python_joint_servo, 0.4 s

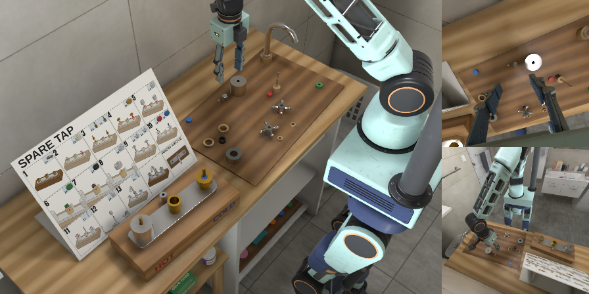R joints -24 43 -38 103 35 48 -24, 524 -39 149, 0 1 -100, -14 -99 -1, 65. Torso joints 445. Base. Camera -144 858 1126, 40 -51 -76, -79 -61 -1
arm.servo_j([-0.416, 0.746, -0.670, 1.790, 0.618, 0.832, -0.421])
arm.gripper.move(0.065)
torso.move(0.445)
base.move(0.000, 0.000, 0.000)

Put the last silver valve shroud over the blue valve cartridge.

arm.servo_j([-0.246, 0.850, -0.617, 1.718, 0.661, 0.793, -0.551])
